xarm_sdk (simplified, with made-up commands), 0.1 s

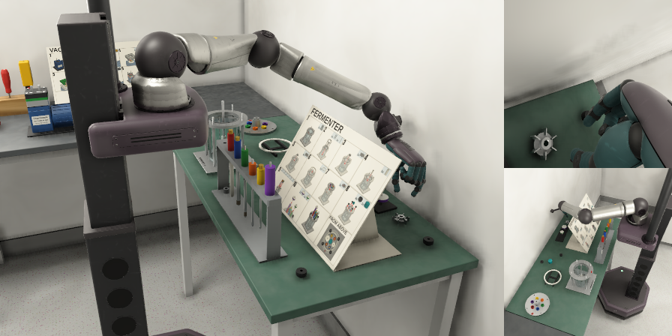R 669 -117 99, -17 -18 -97, 59 -80 5, 17, tips 15 24 125, 15 70 126, 7 43 74, -10 40 66, -21 40 59. Base. Camera -54 -1091 711, 26 86 -43, 96 -29 0
arm.set_servo_cartesian([669.5, -116.8, 99.1, 177.1, 14.3, 35.6])
arm.set_gripper_position(153)
arm.move_thumb(15.0, 24.1, 124.6)
arm.move_index(15.0, 69.6, 125.6)
arm.move_middle(6.6, 43.2, 74.4)
arm.move_ring(-9.8, 39.9, 66.1)
arm.move_little(-21.4, 39.6, 59.1)
base.move(0.0, 0.0, 0.0)

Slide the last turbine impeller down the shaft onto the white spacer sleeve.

arm.set_servo_cartesian([669.1, -116.3, 65.3, 177.1, 14.1, 35.7])
arm.set_gripper_position(155)
arm.move_thumb(15.1, 23.8, 124.6)
arm.move_index(15.0, 69.8, 125.4)
arm.move_middle(6.5, 43.3, 74.6)
arm.move_ring(-9.8, 39.9, 66.3)
arm.move_little(-20.9, 39.8, 58.3)
base.move(-0.1, -0.1, 0.0)
